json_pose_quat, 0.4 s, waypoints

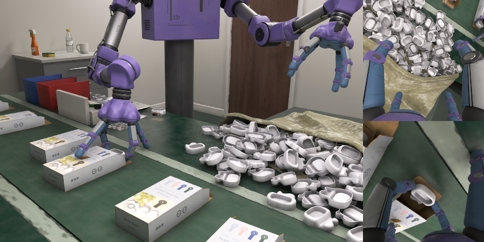R 550 -477 27, 9 -18 -98, 90 44 0, 68, tips 0 -43 179, 140 0 163, 0 45 179, -141 0 162. L 753 153 264, 1 -40 -92, 1 -92 40, 195, tips 0 110 179, 110 0 179, 0 -110 179, -110 0 179. Camera 1544 -697 447, -87 40 -30, 42 91 0
{"right": {"position": [0.550, -0.477, 0.027], "rotation": [0.086, 0.528, 0.843, -0.052], "gripper": 0.068, "thumb": [0.000, -0.043, 0.179], "index": [0.140, 0.000, 0.163], "middle": [0.000, 0.045, 0.179], "ring": [-0.141, 0.000, 0.162]}, "left": {"position": [0.753, 0.153, 0.264], "rotation": [0.204, 0.979, 0.006, 0.003], "gripper": 0.195, "thumb": [0.000, 0.110, 0.179], "index": [0.110, 0.000, 0.179], "middle": [0.000, -0.110, 0.179], "ring": [-0.110, 0.000, 0.179]}}

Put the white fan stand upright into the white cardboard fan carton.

{"right": {"position": [0.550, -0.477, 0.024], "rotation": [0.087, 0.528, 0.843, -0.052], "gripper": 0.075, "thumb": [0.000, -0.047, 0.179], "middle": [0.000, 0.048, 0.179], "ring": [-0.142, 0.000, 0.161]}}
